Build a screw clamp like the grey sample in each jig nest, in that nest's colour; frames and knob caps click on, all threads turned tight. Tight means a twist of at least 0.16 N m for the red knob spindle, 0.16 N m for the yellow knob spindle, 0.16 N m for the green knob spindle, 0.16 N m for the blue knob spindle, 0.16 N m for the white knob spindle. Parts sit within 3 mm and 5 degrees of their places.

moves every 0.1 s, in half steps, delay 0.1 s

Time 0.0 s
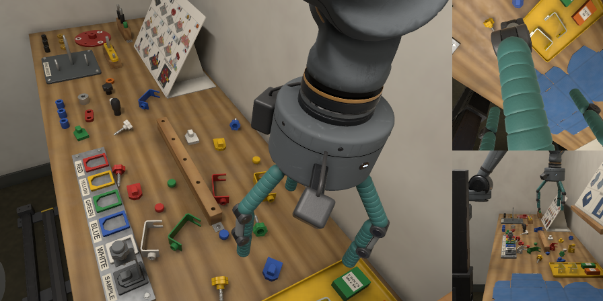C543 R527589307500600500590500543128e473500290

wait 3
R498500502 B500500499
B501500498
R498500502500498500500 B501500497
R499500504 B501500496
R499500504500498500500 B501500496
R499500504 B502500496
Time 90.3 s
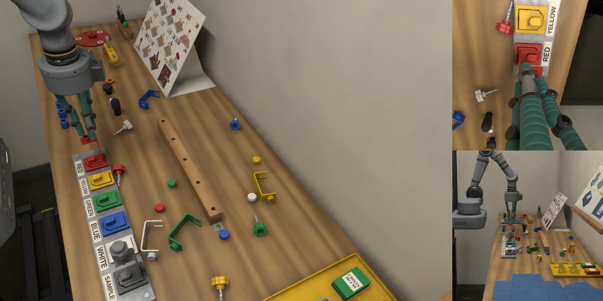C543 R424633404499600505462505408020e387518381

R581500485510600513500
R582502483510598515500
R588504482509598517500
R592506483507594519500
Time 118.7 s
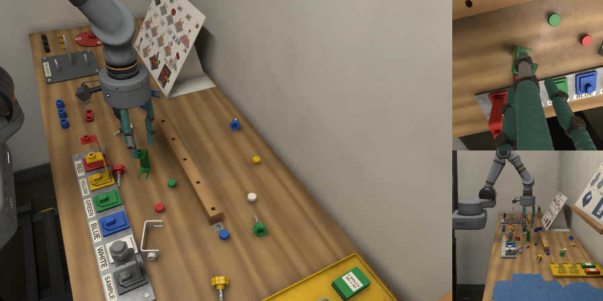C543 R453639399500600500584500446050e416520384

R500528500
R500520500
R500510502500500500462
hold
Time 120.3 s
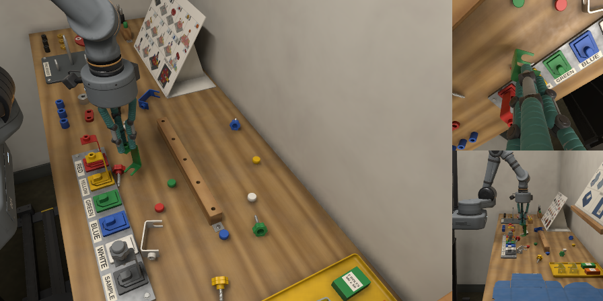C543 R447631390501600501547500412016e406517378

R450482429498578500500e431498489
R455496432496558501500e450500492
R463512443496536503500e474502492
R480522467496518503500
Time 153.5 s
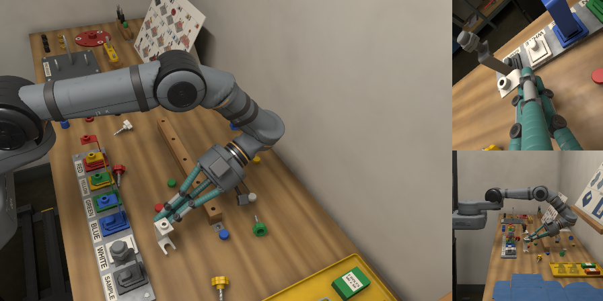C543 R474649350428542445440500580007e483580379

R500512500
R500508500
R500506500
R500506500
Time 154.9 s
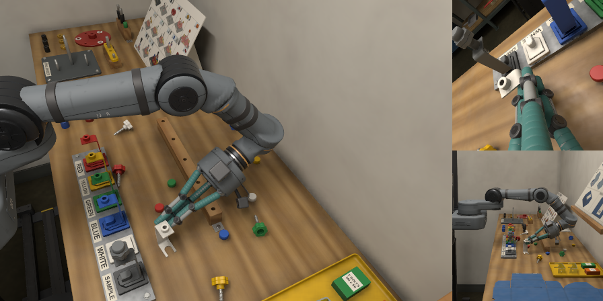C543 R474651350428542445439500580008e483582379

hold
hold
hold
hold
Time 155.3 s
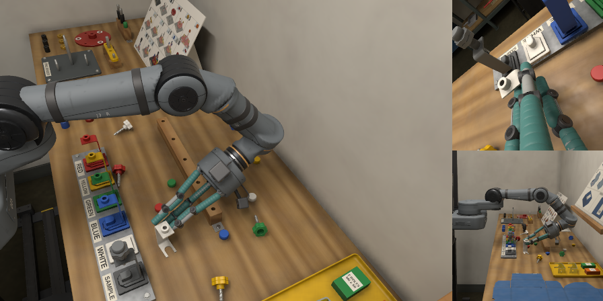C543 R474652350428542445440500580022e483582379

R507496505
R521488517
R534478525506498499500
R537466527523492494500
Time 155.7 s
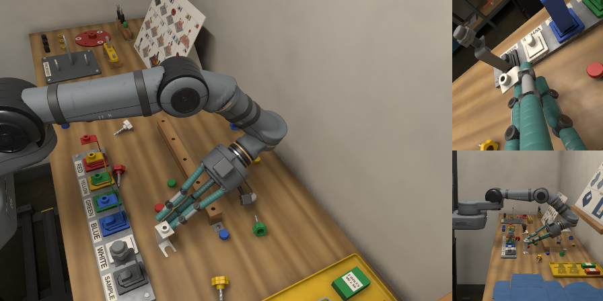C543 R477650352428543445439500579022e484583379

R531458519541484489529
R513460506554476485500
R499470492562468482500
R494476485563464478500
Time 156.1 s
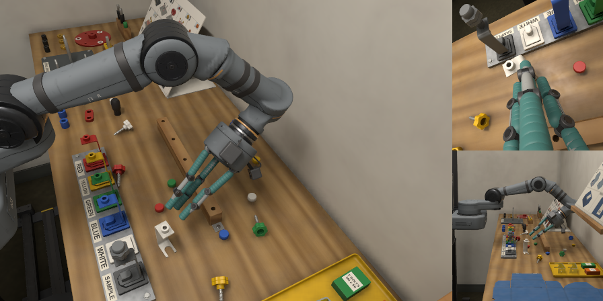C543 R482642355440565454428481567030e480566379

R493478481563458474500
R493480479558454472500
R490482477552452469500
R490484475547452466500
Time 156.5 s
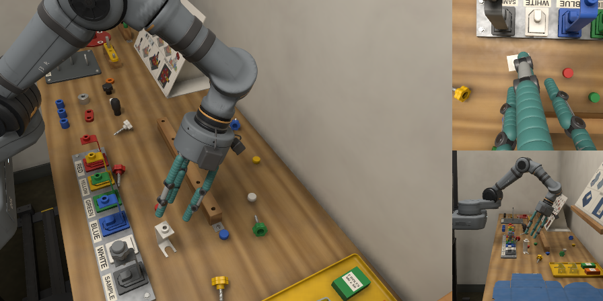C543 R480637351467591475408475529051e459539370

R488486474543452465500
R485490472535456466500
R486500474524466474500
R491514481512482488500
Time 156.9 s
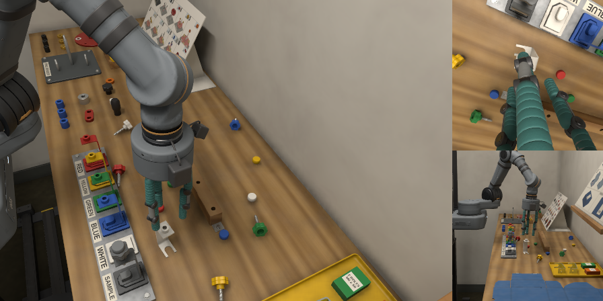C543 R476635345500600499401500490051e434523359

R497518492
R500512498498500502500
R500504500
hold
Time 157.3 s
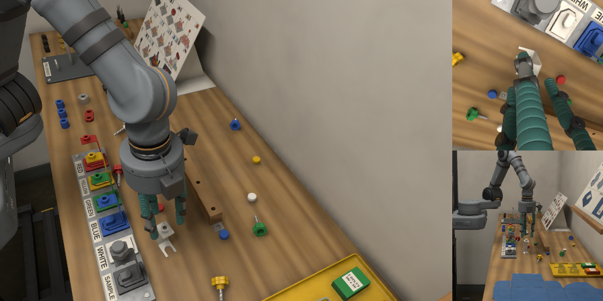C543 R476638344500600500401500487051e435524358

hold
R502508500
R502516500500500500478
R502526500
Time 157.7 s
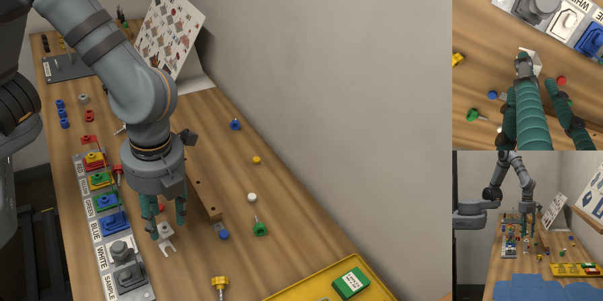C543 R476639344500600500401500487051e435524358

R502530500
R500522500
R500510500500500500462
hold
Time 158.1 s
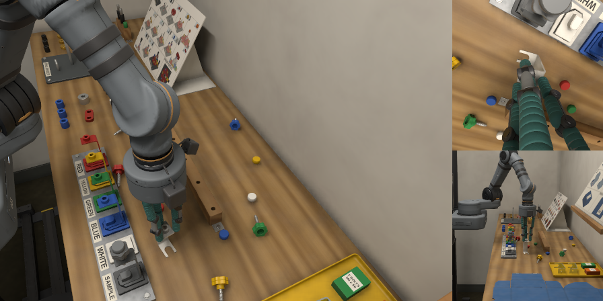C543 R476644344500600500401500487021e439526357

R500500500
hold
hold
hold
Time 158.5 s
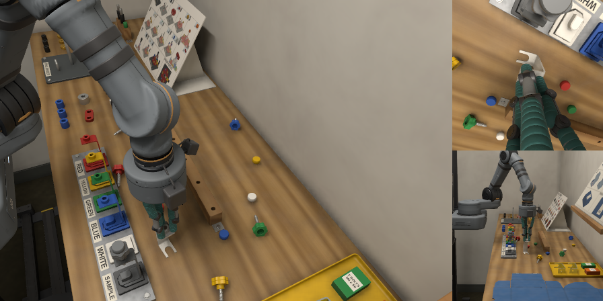C543 R477644344500600500401500487016e439526357

R498496500500502500500
R498480500500508500500
R496464499500520500500
R488456498500548500500
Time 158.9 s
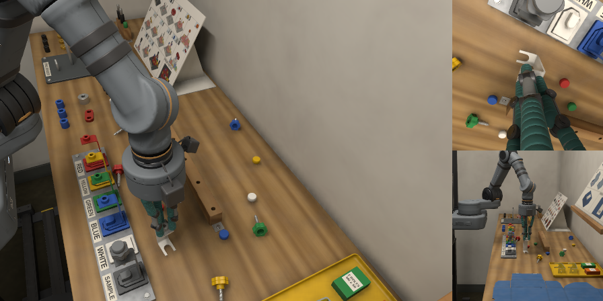C543 R476641344500600500400500492016e438525357

R475458498500576500500
R465464497500594502500
R459472496500600502500
R457478495500602502500
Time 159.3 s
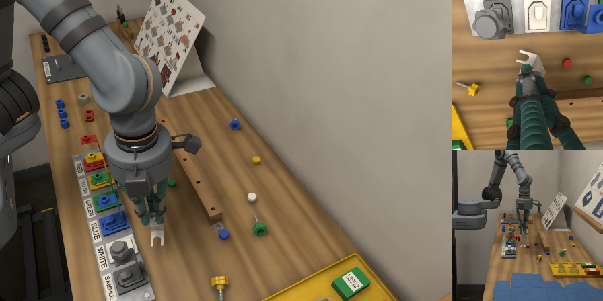C543 R470633343500600500412500548016e429521360

R453480495500604502500
R448482494498604502500
R444486495498598502500
R444498495500580500500
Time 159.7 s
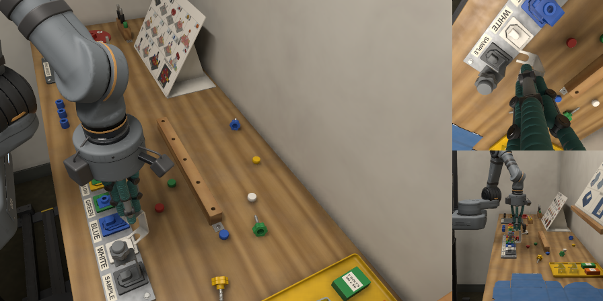C543 R458628342500600500479500598016e416518363

R451510496500558500500
R469520497500528502500
R489524498
R500516500
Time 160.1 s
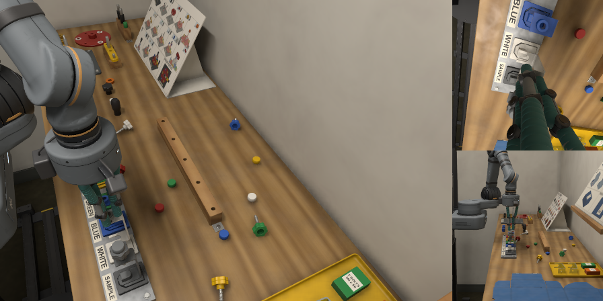C543 R451632341500600500505500600016e414518363

hold
R500500500
hold
hold
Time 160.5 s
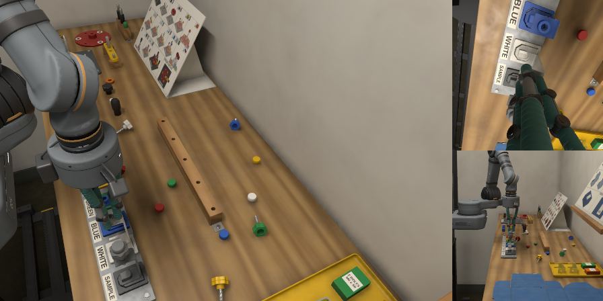C543 R451633341500600500505500600016e415518363

R500504500
R500508500500498500500
R500510500
R500512500500498500500
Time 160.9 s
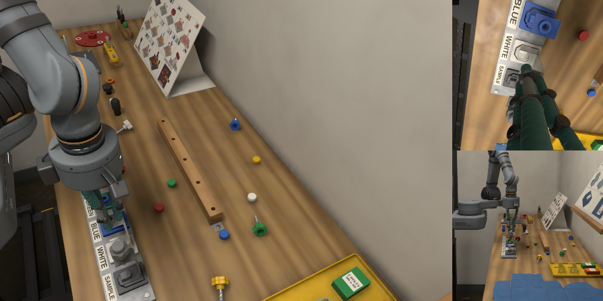C543 R451634341500600500504500600016e415518362

R500512500
R500510500
R500510500
R500510500
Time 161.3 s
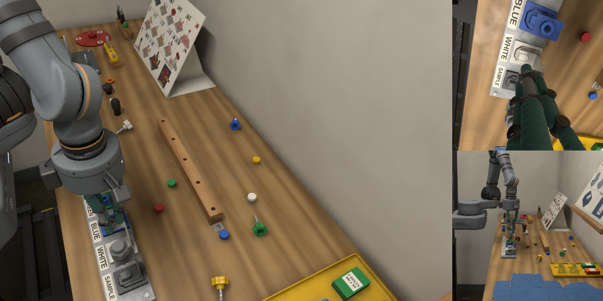C543 R451637341500600500503500600016e417519361

R500510500
R500510500
R500512500
R500514500e505510495
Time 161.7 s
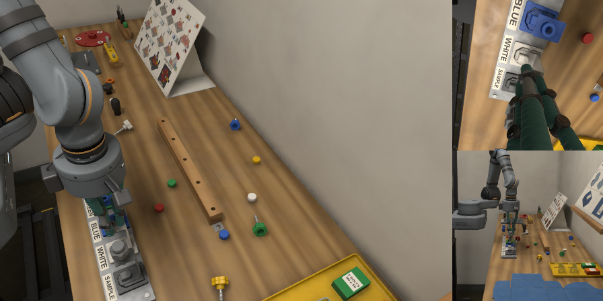C543 R451638341500600500503500600015e419519360

R500518500e505512495
R500520500e507510495
hold
R500520500
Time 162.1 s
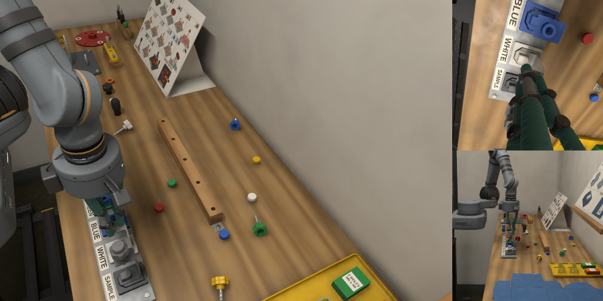C543 R451639341501600500503500600016e418520360

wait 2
R500510500
R500504500500500500512
R500502500
hold
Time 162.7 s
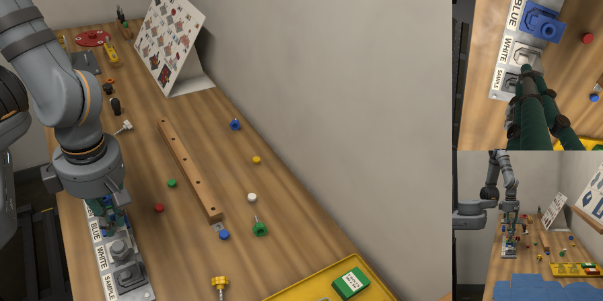C543 R451639341501600500503500600017e417520361

R500502500
hold
hold
R500498502
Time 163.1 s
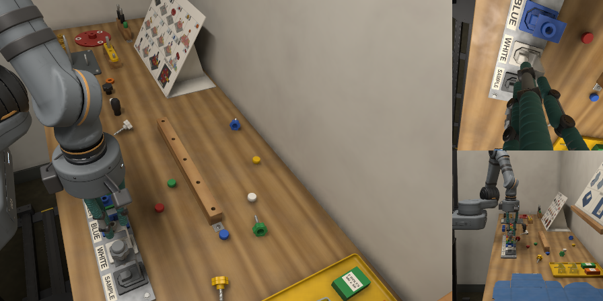C543 R451639341501600500503500600027e418520361

R500482502
R498462502500496500500
R496452515505472503500
R493454532509446505500
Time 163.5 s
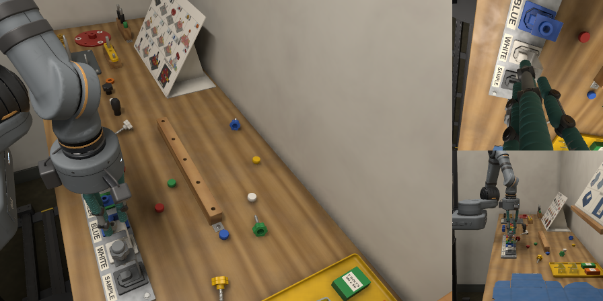C543 R451635341501600500502500600028e415519362

R492468550511424506500
R486486567515412506500
R484498578519408503500
R483504582520410501500
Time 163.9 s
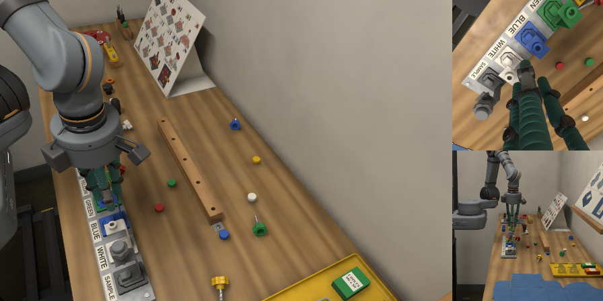C543 R449627354494600508446490584028e410518367

R483510584520414499500
R482516588522416497500
R482524590521422495500
R482530592523426494500
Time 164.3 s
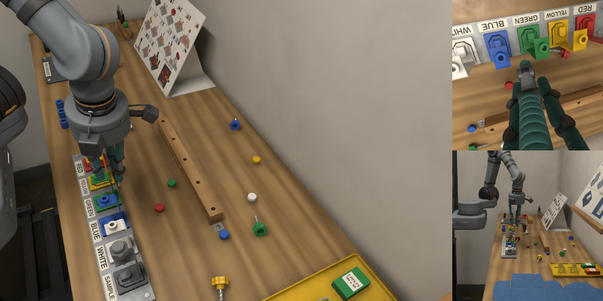C543 R445630372487598517407482532028e412518370

R482540590521434495500
R483552586519446493500
R485560569513466494500e534532525
R488560549508486497500
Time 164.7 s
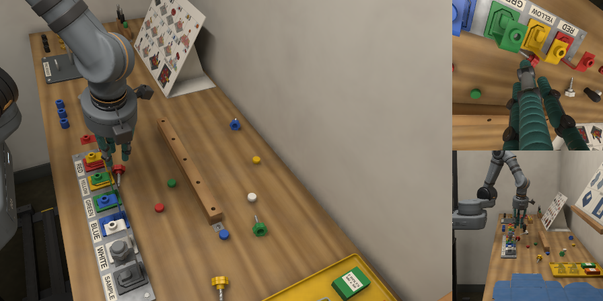C543 R442638389482596522402484489028e418521374

R490550528
R498534512500504498500
R501516504
R500504500
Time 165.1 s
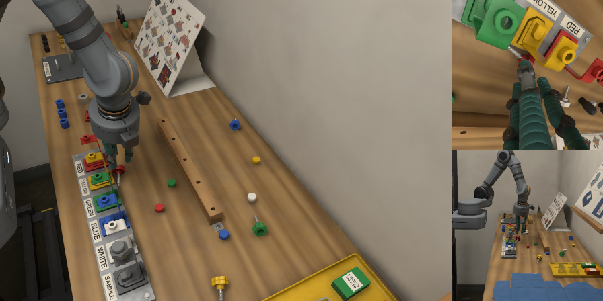C543 R440649396482595523403486482028e424527377

hold
hold
R498512502
R497522505500498500500
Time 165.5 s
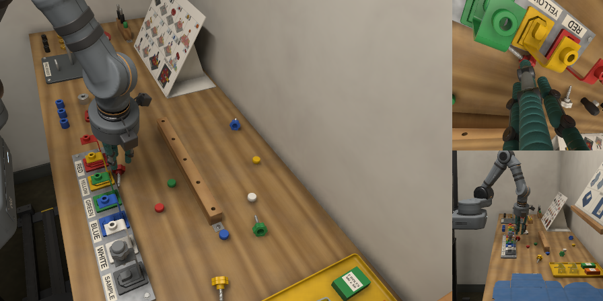C543 R440649396482596523402486483028e424527377

R493534507500496500500
R494538511
R495528509
R499514504500500500472
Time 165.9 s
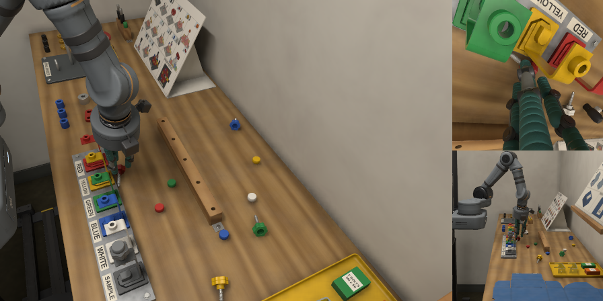C543 R439656398481595523403486481028e428531379

R500504500
hold
hold
hold
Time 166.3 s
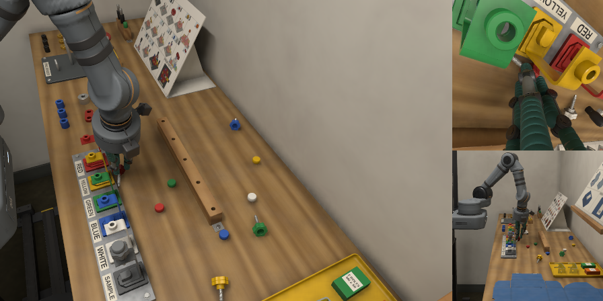C543 R439658398481595523403486481018e429533379

hold
hold
hold
R500498500
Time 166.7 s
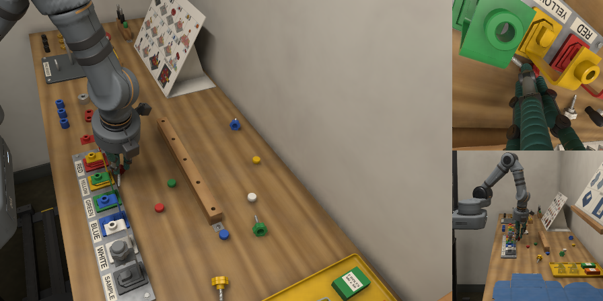C543 R438658398481595523403486481017e429532379

R504484501501500496500
R513472504503500491500
R534474513503500483500
R552488520503500479500
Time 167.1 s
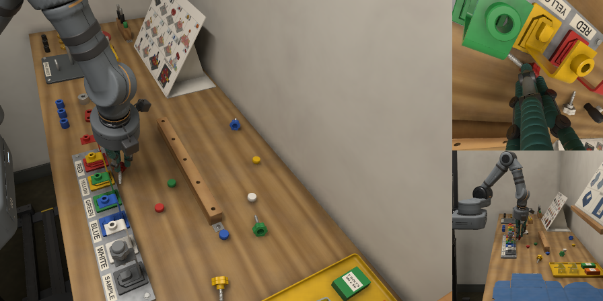C543 R440654399485596524402489481017e426530379

R543502517502500486500
R524512508503500493500
R509510503
hold
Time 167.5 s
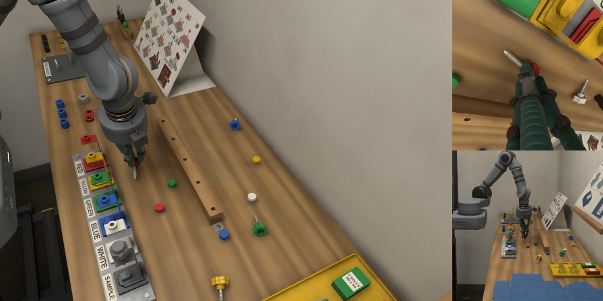C543 R448655402494596526402499481017e425531380

hold
R500500500
hold
R500502500
R500506500
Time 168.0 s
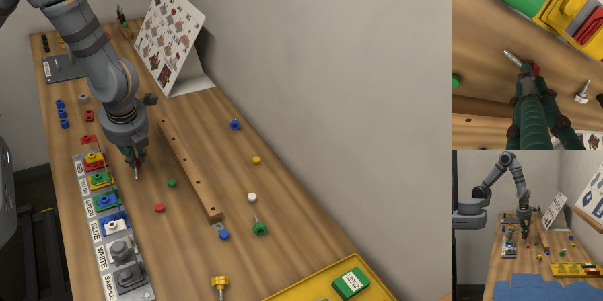C543 R448655402495596526402500481017e425531380

R500510500
R500512500
R500508500
R500506500
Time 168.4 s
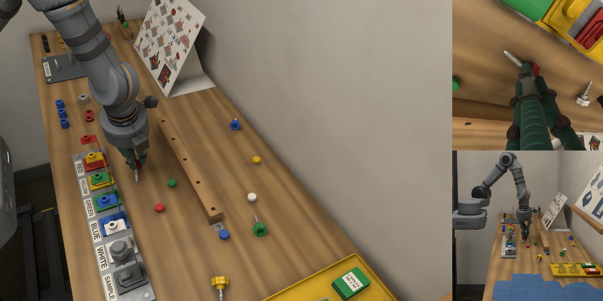C543 R448657402495596526402500481017e426532380

R500506500
R500506500
R500500500
hold
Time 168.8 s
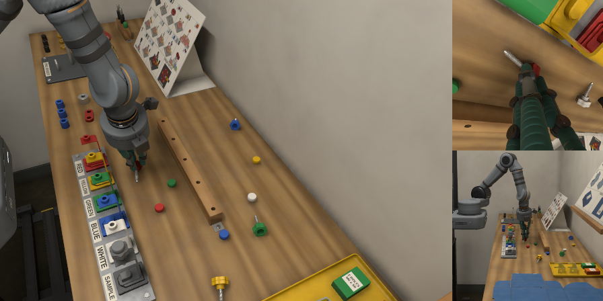C543 R448657402495596526402500481017e427533380

hold
hold
hold
hold
R500500500500500500513
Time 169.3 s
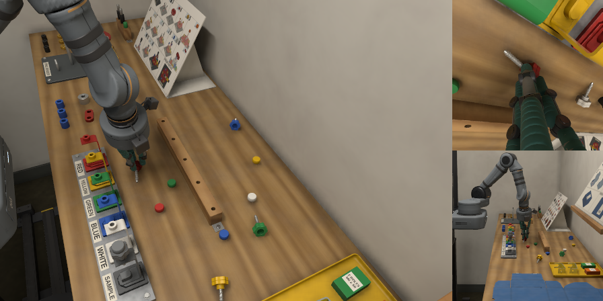C543 R448657402495596526402500481017e427533380

hold
hold
hold
hold
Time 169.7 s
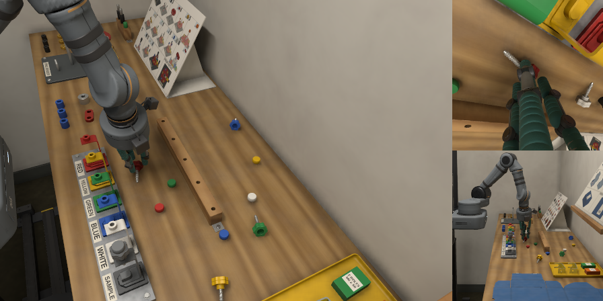C543 R448657402495596526402500481030e427533380

R501486496498494498500
R503472491495484495520
R499472496490458487500
R498482500481428483500
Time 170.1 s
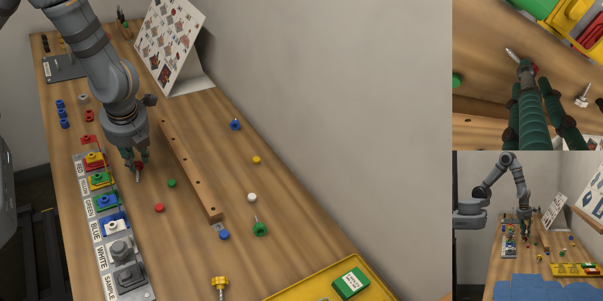C543 R449654401495597523404502472032e423529381

R497490507475408482500
R500494510473402484500
R500496510472400488500
R498496511471398495500
